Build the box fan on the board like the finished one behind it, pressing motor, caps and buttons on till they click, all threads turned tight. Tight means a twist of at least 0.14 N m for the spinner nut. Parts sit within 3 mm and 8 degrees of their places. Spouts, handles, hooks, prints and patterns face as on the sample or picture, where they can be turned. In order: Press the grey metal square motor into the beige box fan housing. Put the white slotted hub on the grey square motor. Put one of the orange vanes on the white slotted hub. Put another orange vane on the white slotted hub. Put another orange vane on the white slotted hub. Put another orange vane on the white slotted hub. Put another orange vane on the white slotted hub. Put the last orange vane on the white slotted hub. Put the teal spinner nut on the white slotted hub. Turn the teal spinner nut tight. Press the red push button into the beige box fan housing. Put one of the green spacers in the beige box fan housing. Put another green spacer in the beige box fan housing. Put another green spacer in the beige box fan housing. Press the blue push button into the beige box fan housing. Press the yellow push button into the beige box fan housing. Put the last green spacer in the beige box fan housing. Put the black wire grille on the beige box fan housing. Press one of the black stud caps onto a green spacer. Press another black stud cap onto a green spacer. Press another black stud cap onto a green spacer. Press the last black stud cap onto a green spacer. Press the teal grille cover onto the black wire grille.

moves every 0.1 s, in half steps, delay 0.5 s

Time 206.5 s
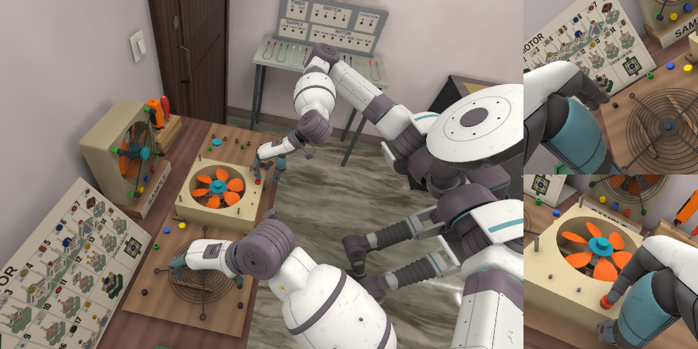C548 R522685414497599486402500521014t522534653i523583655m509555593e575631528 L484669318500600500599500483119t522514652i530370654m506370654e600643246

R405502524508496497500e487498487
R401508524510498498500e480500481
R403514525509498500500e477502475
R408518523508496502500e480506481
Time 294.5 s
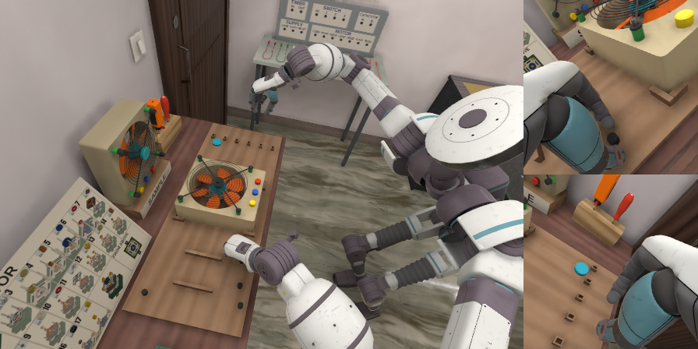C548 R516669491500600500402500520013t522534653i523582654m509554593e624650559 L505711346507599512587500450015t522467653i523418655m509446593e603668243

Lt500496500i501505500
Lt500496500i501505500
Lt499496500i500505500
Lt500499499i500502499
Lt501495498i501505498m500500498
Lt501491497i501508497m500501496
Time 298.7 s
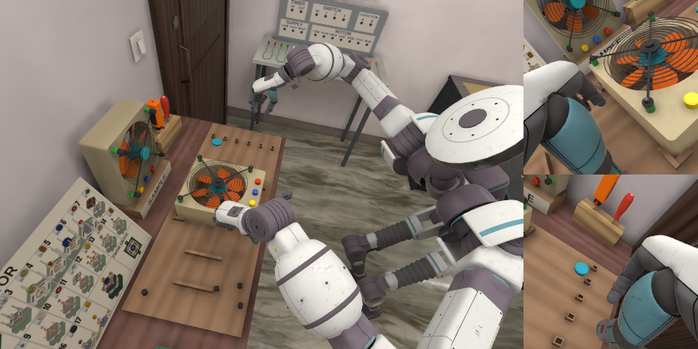C548 R516669491500600500402500520013t522534653i523582654m509554593e624650559 L497688359505599511590500456082t522512652i522374654m509446593e590657254

L496508482487464500500t499495500i499507500
L493508483487464498500t500492500i500510496
L495508484489464499500t500491498i501510490
L495508484487464498500t501490492i503510485e478480527
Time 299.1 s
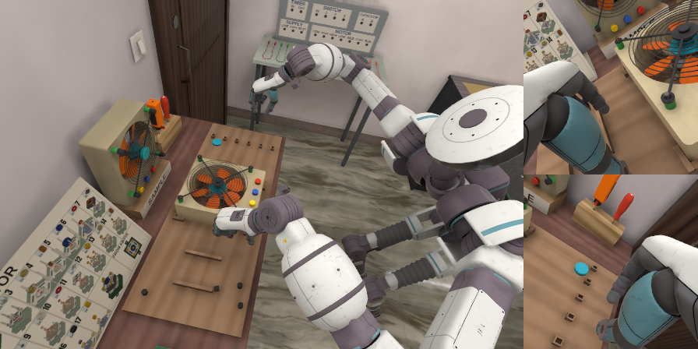C548 R516669491500600500402500520013t522534653i523582654m509554593e624650559 L496690354501600505598500481060t522498655i522388656m509446593e589653254

L495508484487464498500t502489485i503509485
L495508484488464496500t502490482i502509490
L493512483487464496500t501493488i501509496
L492508485487464494500t500493494i500503499
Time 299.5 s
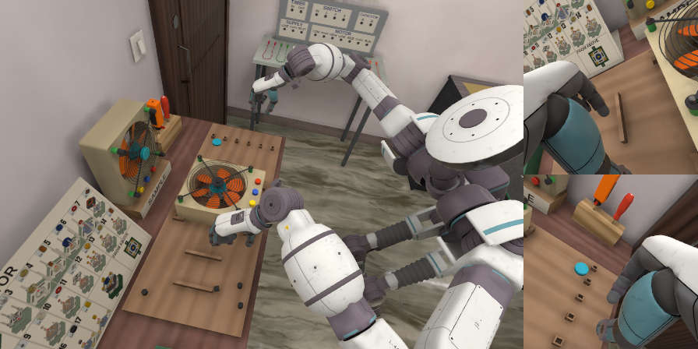C548 R516669491500600500402500520013t522534653i523582654m509554593e624650559 L495691350501600497600500508052t521493653i521395654m509446593e586651258

L492508485489464495500t500492498i500503500e471486541
L494510486490464493500t500501502e475462541
L495510484488466492500t500501502i500504499m500500498e479442543
L492506485490466493500t500502500i500502500m499500500e482432545
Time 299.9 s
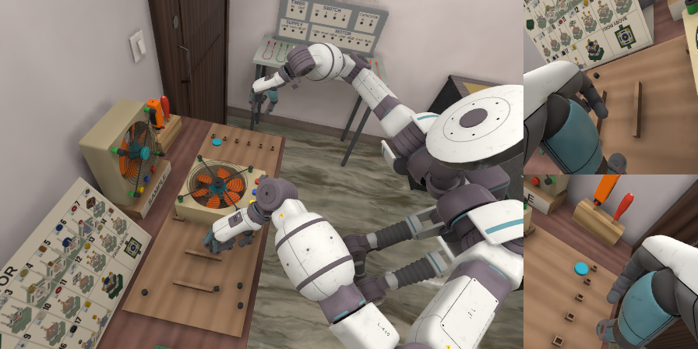C548 R516669491500600500402500520013t522534653i523582654m509554593e624650559 L494693346504599489594500534031t524479639i525409636m509446593e581648264

Re502500501 L493510483491464491500t500497498e483438547
Re501500503 L493508483491464491500t500494498m500500501e483442552
L493510483491464491500t500496498i500502499m500500499e485446553
L492510480494464490500t500499500i500501500m501500500e485454553
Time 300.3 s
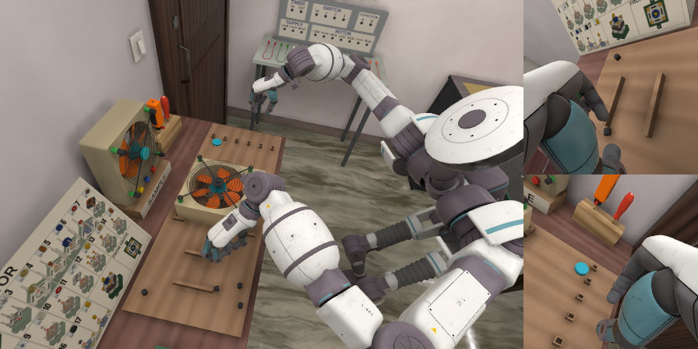C548 R516670490500600500402500520013t522534653i523582654m509554593e624650559 L493696342512598484581500558021t524472634i525414635m509446593e575644272

L492510480494466490500t500499500e486456555
L492512480494466490500t500498500i500502500m500500499e485464557
L492510480495464488500t500499500i500499500m499500500e487468558
L492512480496464489500t500499500i500499500e485484553
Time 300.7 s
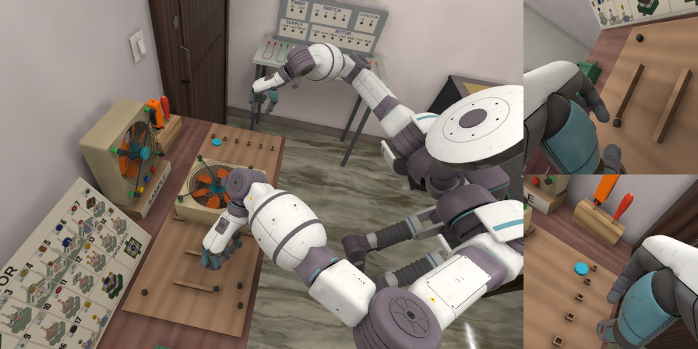C548 R516669491500600500402500520013t522534653i523582654m509554593e624650559 L492697338522596482563500578020t524471633i525416635m508446593e572631282

L492510480496464489500m500500501e485508539
L493514479496466489500e480530530
L492514476498466490500e480534526
L494516477499464488500e481522538
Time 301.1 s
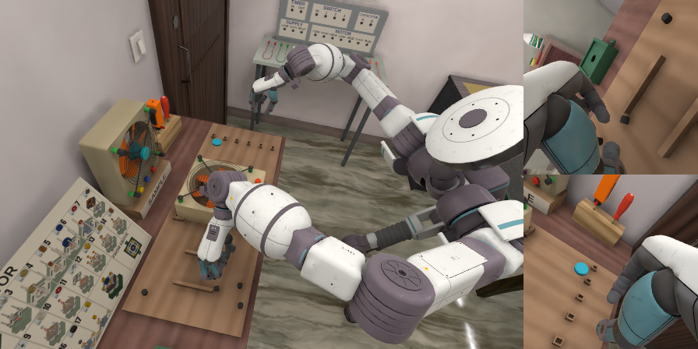C548 R516669491500600500402500520013t522534653i523582654m509554593e624650559 L491699334533593485540500592016t524468633i526417635m509446593e568622293

L494518477499464488500e483506552
L495518479499466488500e483502561
L496524480499468488500e486510560
L496526487501476494500e486516542
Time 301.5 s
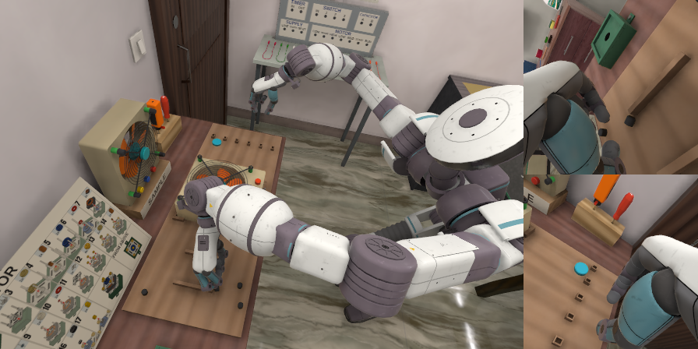C548 R516669491500600500402500520013t522534653i523582654m509554593e624650559 L490701330544590494514500599016t524467633i526416635m508446593e565623302

L496524494500488496500e491520522
L499518497499496497500e496514509
hold
hold
